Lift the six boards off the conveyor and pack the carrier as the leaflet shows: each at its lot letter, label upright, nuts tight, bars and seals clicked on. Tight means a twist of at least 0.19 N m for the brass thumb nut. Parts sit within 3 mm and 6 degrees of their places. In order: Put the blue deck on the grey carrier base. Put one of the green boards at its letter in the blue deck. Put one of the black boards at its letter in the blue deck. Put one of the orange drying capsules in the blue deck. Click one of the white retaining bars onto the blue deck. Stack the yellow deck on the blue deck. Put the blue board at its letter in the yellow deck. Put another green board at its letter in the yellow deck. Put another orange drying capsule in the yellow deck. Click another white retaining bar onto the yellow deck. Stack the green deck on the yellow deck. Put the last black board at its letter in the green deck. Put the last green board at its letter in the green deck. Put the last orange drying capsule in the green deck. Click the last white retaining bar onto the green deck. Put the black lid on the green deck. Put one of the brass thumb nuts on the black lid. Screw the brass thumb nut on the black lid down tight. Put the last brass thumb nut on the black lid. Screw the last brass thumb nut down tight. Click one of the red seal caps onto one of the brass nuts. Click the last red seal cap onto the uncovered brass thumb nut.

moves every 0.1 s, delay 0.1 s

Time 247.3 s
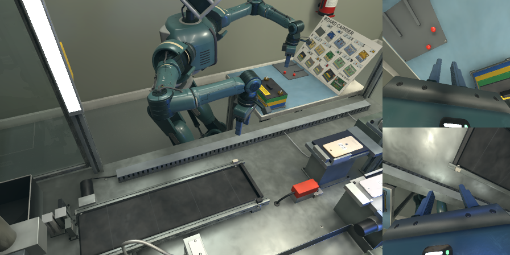C544 R548687441500600500446500416060e475641422 L633710592500600500472500404023e587649652

L509531525500493500500e494504506
L506529513
L502523505
L500514501
L500508500
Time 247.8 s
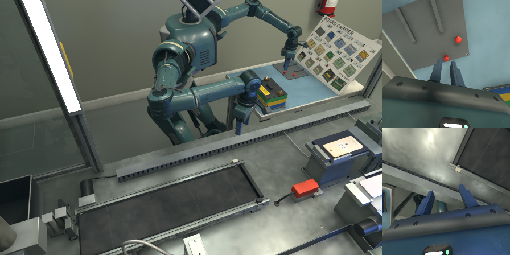C544 R548687441500600500446500416060e475641422 L637724604500600500483500401020e584652655

hold
hold
hold
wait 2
L501506499
L502511499
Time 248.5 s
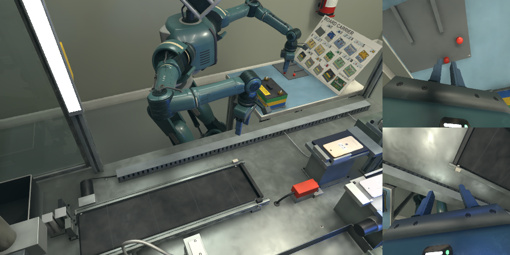C544 R548687441500600500446500416060e475641422 L637726604500600500483500401020e584652655

L502512499
L501508500
L500504500
hold
hold
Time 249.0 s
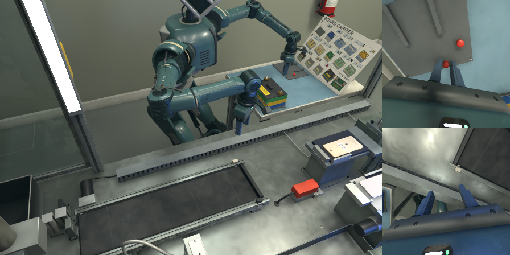C544 R548687441500600500446500416060e475641422 L637730604500600500483500401020e585653653

L500500500500500500480
hold
hold
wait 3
L500494500
L498487499
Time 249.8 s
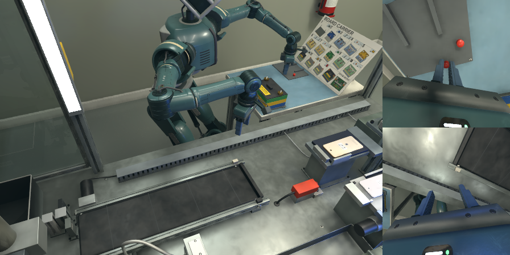C544 R548687441500600500446500416060e475641422 L637730604500600500483500401013e585653653

L494478494
L488472487
L480469477
L473472470501500500500
L469475466e505491494
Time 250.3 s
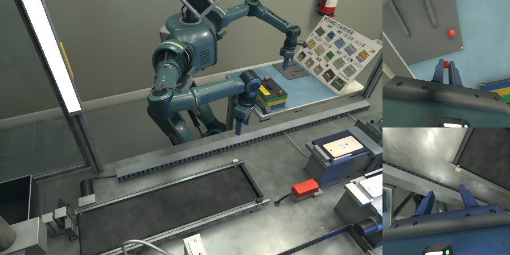C544 R548687441500600500446500416060e475641422 L634720600500600500483500401013e584651655

L467476464e508490490
L466477462e511491486
L466479462e513493483
L466482462500500501500e515490478
L465485461
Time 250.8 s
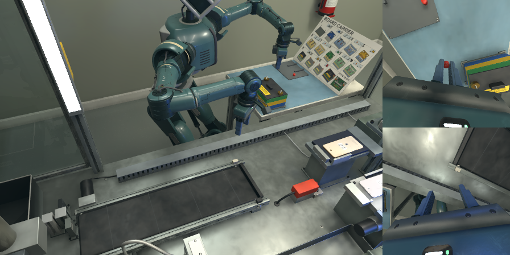C544 R548687441500600500446500416060e475641422 L617707581501600501484501401013e589646649

L467490463
L470494466
L475497472
L482499479
L489500488
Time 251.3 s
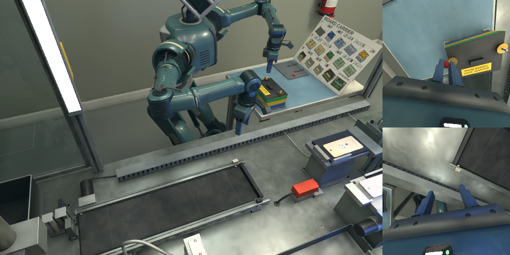C544 R548687441500600500446500416060e475641422 L599701561501600501484501401013e596643636

L495500494
hold
hold
hold
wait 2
L504504499
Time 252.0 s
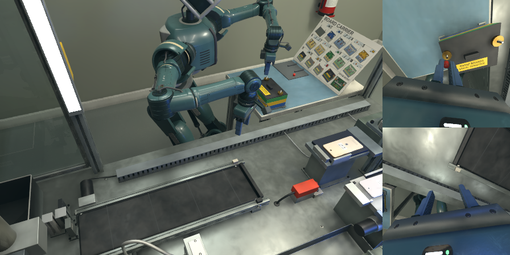C544 R548687441500600500446500416060e475641422 L596701557500600500483500401013e598643632

L507507498
L506508499
L502507500
L501506500
L500506500
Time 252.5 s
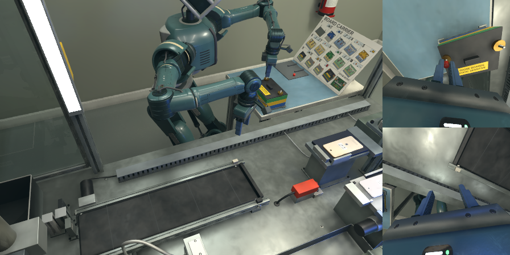C544 R548687441500600500446500416060e475641422 L598704557500600500483500401013e598644632

L500505500
L500505500
L500505500
L500505500
L500506500
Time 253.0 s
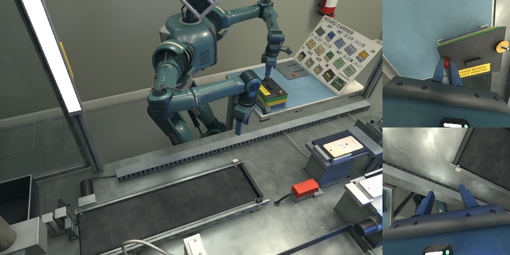C544 R548687441500600500446500416060e475641422 L598706557500600500483500401013e598645632

L500508500
hold
hold
L500504500
L500501500500500500510e500497499
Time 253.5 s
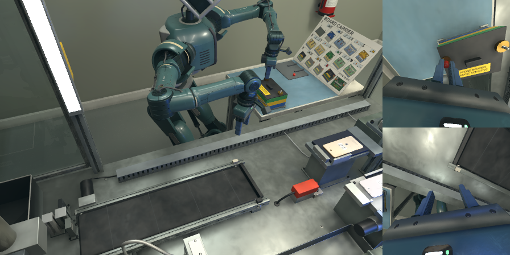C544 R547687441500600499446500416060e475641422 L598706557500600500483500401013e598645632

L500501500500500500509
hold
hold
hold
L500500500
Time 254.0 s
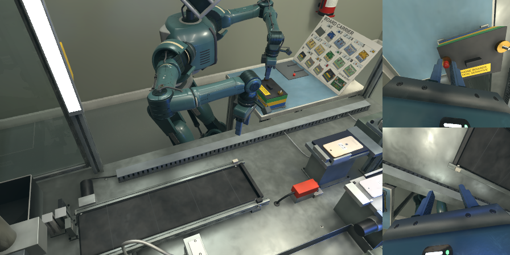C544 R548687441500600500446500416060e475640422 L598707557500600500483500401022e598645632

L500498500
L500493500
L502488502
L509483508
L518482515
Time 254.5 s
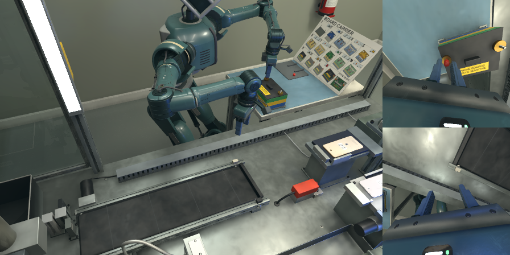C544 R548687441500600500446500416060e475640422 L598703558500600500483500401022e598644632

L529488523
L536496528
L540504532
L541510533e490504517
L541514532
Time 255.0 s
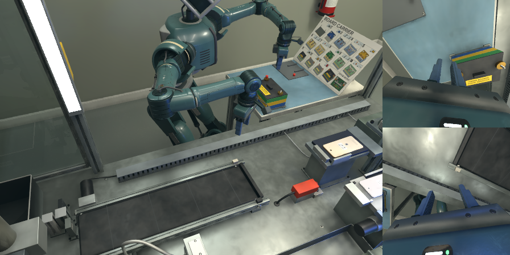C544 R548687441500600500446500416060e475640422 L616700571500600500483500401022e593644642

L541515531
L540517532
L540517532
L540517531
L539519529
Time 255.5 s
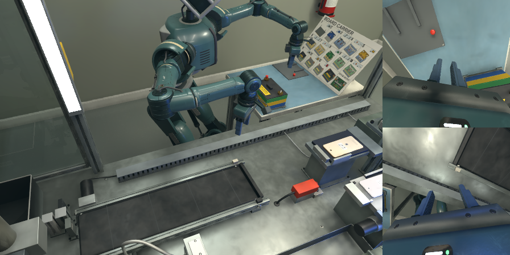C544 R548687441500600500446500416060e475641422 L637709588499600500483500401022e591648646

L531525524e503506495
L522531517e504507495
L512529509e503508495
L505524503e502506497
L502515501e501503498
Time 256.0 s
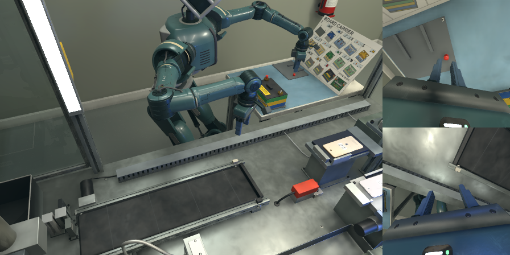C544 R548687441500600500446500416060e475641422 L650723598499600501483500401022e592652644

L501508500e499504500
Le500501500
hold
hold
hold
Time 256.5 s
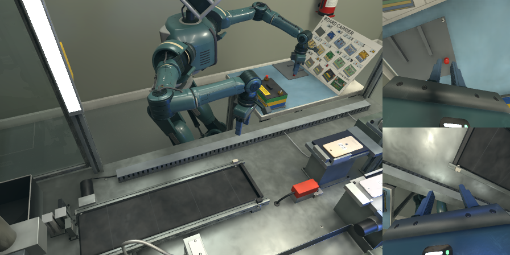C544 R548687441500600500446500416060e475641422 L650726598500600501483501401022e593653643

hold
L500506500
L500512499
L500512499
L500508499499500500500
L500504500
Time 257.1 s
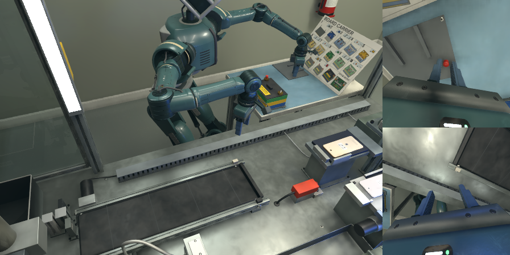C544 R548687441500600500446500416060e475641422 L650730597500600501483501401022e593654643

hold
hold
L500500500500500500478
hold
hold
hold
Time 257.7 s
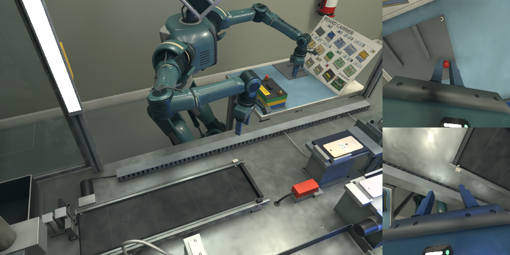C544 R548687441500600500446500416060e475641422 L650730597500600500483500401014e593655643

hold
hold
L500495500
L499488499
L496478493
L491472486
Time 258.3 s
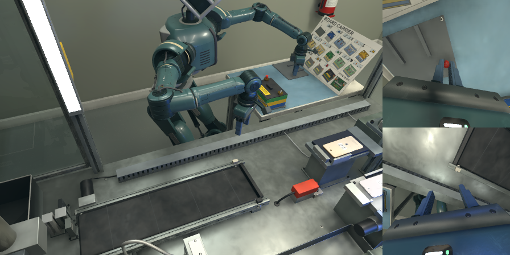C544 R548687441500600500446500416060e475641422 L649727597500600500483500401013e593654643

L485471476
L480473467
L477476460
L476478458e509489484
L475479458e510488481
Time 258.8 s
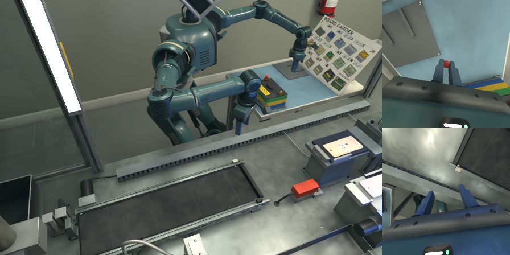C544 R548687441500600500446500416060e475641422 L640713581500600500483500401013e594650641

L474479457e510489479
L474481457
L474483456500501500500
L474488456
L474491454
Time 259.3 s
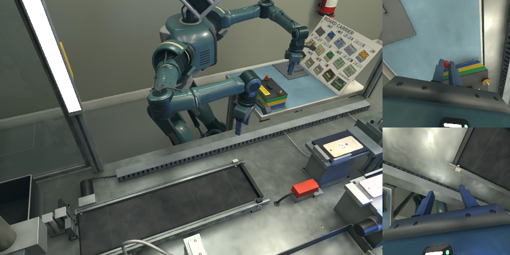C544 R548687441500600500446500416060e475641422 L626703558501600500483500402013e599644630

L473495453e510494462
L473498454e508493460
L475500457500500500500
L478501462
L482500470
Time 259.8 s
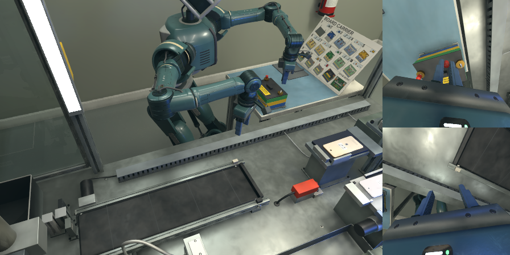C544 R548687441500600500446500416060e475641422 L613701535501600501483501402013e603642611

L487500477
L492500486
L496500494
L499500498
L500500500500500501500
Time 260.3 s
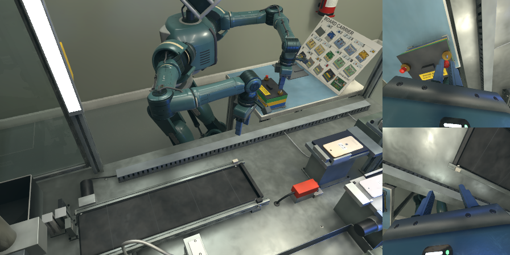C544 R548687441500600500446500416060e475641422 L607701526501600500483500401013e604642601

L500500500
hold
hold
L504504500
L507508500
L506509500
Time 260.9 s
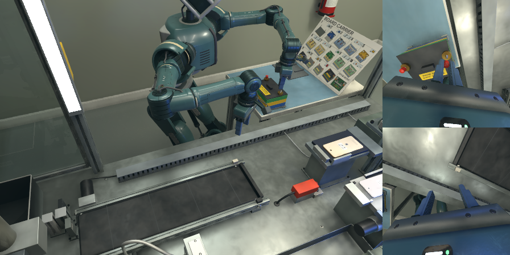C544 R548687441500600500446500416060e475641422 L608701526500600500483500401013e604642601

L502506500
L500505500
L500506500
L500506500
L500506500e500500500
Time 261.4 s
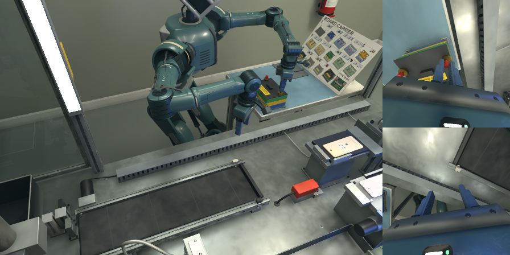C544 R548687441500600500446500416060e475641422 L609705526500600500483500401013e604644601

L500506500e500500500
L501506500e500501500
hold
hold
hold
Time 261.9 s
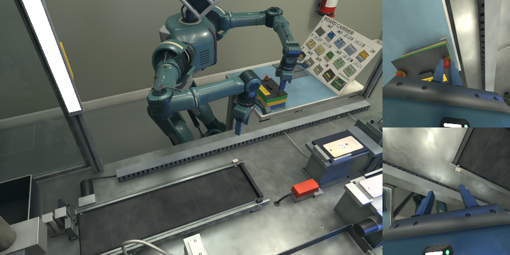C544 R547687441500600500446500416060e475641422 L609706526500600500483500402013e604644601

L501503500
L500501500500500500510
L500500500500500500509
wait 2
L500499500
L500493500
L499484501
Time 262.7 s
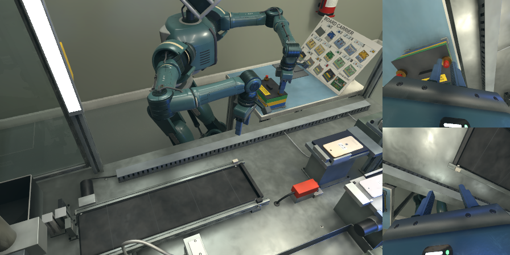C544 R548687441500600500446500416060e475641422 L609706526500600500483500401022e604644601

L498473506
L498466513
L496470528500499500500e496483529
L493478542500497500509
L492486550500496500500
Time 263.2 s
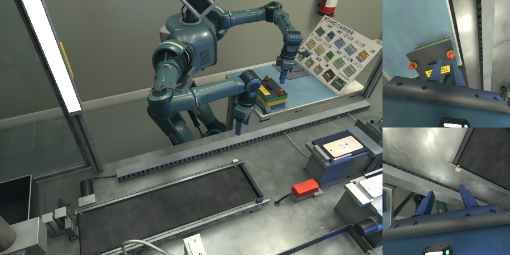C544 R548687440500600500446500416060e475641422 L608693532500600500483500401022e603638607

L492491551500496500518
L492492552501496500500
L492492551501496500510
L492493546500497501500
L493495540500497501511
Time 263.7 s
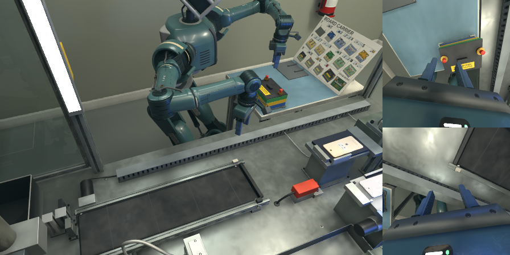C544 R548687441500600500446500416060e475641422 L604687559501600500490500400049e597638634

L495496531e484501526
L497497520501499500500
L499499510501499500500
L500500503
hold
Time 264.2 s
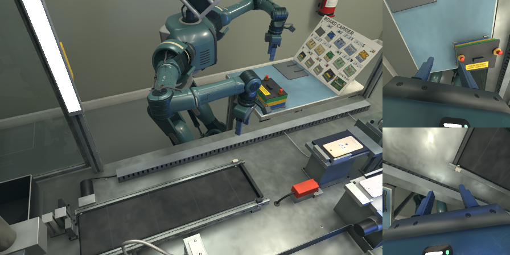C544 R548687441500600500446500416060e475641422 L602685573500600500494500400060e589639647

hold
hold
hold
hold
hold
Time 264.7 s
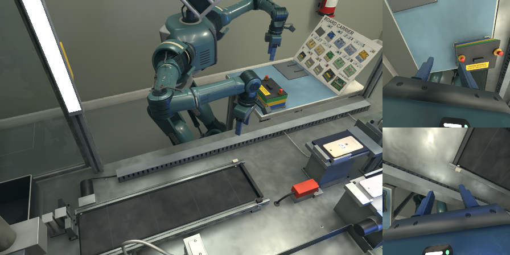C544 R548687441500600500446500416060e475641422 L602685573500600500494500400060e590639647

hold
hold
hold
hold
hold
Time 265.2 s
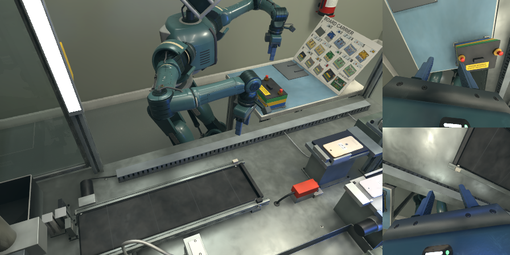C544 R548687441500600500446500416060e475641422 L602685573500600500494500400060e590639647

done
